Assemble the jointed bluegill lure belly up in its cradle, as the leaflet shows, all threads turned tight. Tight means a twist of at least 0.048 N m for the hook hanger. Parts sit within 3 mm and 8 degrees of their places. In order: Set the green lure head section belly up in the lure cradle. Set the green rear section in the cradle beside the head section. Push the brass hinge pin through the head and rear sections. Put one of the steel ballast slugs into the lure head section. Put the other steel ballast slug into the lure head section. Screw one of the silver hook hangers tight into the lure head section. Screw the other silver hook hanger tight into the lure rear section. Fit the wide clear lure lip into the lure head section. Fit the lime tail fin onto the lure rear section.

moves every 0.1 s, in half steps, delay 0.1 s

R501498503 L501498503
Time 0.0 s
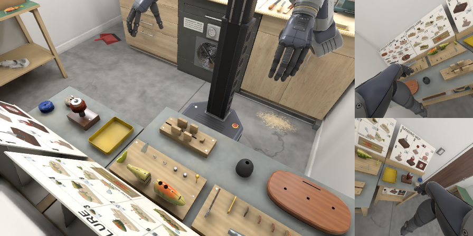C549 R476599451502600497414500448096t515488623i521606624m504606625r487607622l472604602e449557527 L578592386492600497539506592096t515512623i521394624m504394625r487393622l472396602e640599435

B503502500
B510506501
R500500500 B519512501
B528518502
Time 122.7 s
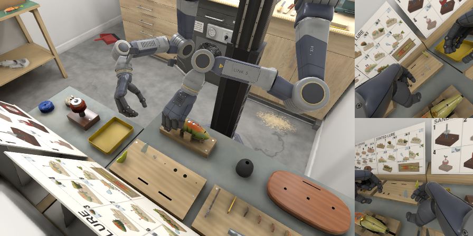C549 R470646391562567459445500416038t515520624i521573625m504573625r487574621l472576610e511631480 L500644368500600500563500578018t515476624i515430625m506456574r490460566l479461560e591601363

L451564447498492499500
L464558453499498502500
L477544466
L488526479
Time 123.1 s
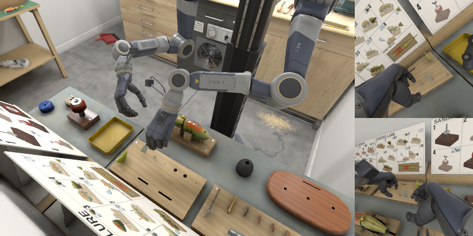C549 R470646391562567459445500416038t515520624i521573625m504573625r487574621l472576610e511631480 L488657358501600500555499583018t515476624i515430625m506456574r490460566l479461560e581601367

L495512490
hold
hold
hold
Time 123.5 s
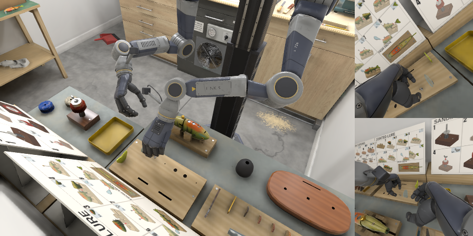C549 R470646391562567459445500416038t515520624i521573625m504573625r487574621l472576610e512631480 L486660355500600500555500583018t515476624i515430625m506456574r490460566l479461560e579601368

hold
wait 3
L503520499t500498500i500502500
L503542497t500496500i500504500e495506509
L503540499e495506509
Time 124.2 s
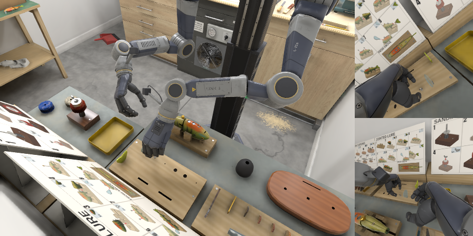C549 R470646391562567459445500416038t515520624i521573625m504573625r487574621l472576610e511631480 L486662355500600500556500583018t515476624i515430625m506456574r490460566l479461560e579602368

L502524501t500496500i500504500e496504507
L502512501t500497500i500504500
Lt500497500i500504500
Lt500497500i500504500
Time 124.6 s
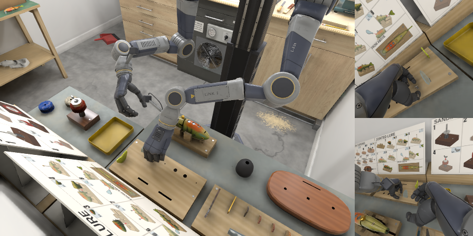C549 R470646391562567459445500416038t515520624i521573625m504573625r487574621l472576610e512631480 L486669354500600500556500583011t515471624i516434625m506456574r490460566l479461560e579603369

Lt500497500i500504500
Lt500497500i500504500
Lt500497500i500505500
Lt499497500i500505500
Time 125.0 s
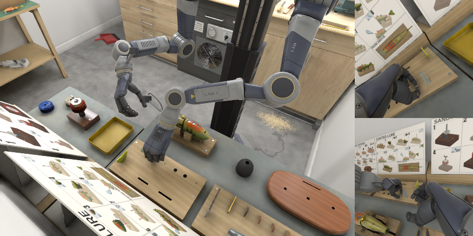C549 R470646391562567459445500416038t515520624i521573625m504573625r487574621l472576610e512631480 L486669354500600500556500583005t515468624i516439625m506456574r490460566l479461560e579603369

Lt499497500i500505500
Lt500496500i501505500
Lt500496500i501505500
Lt500496500i500505499
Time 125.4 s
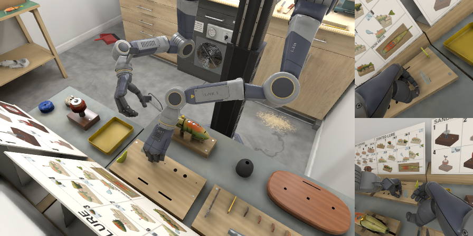C549 R470646391562567459445500416038t515520624i521573625m504573625r487574621l472576610e512631480 L486669354500600500556500583000t515464624i516445626m506456574r490460566l479461560e579603369

Lt500496500
Lt500498500i500501500
Lt501497499i501504499m500500499
L504500501t501494497i502508497m501500497r500500497l500500497
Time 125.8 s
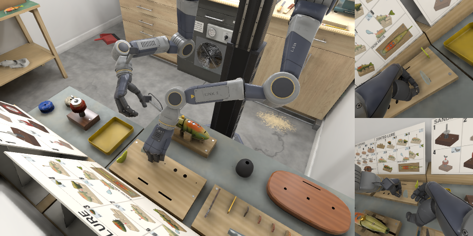C549 R470646391562567459445500416038t515520624i521573625m504573625r487574621l472576610e512631480 L486669354500600500556500583000t515461625i516448626m506456574r490460566l479461560e579603369

hold
Lt501493498i501508498m500500497
Lm500500497r500500497l501500497
Lm500500497
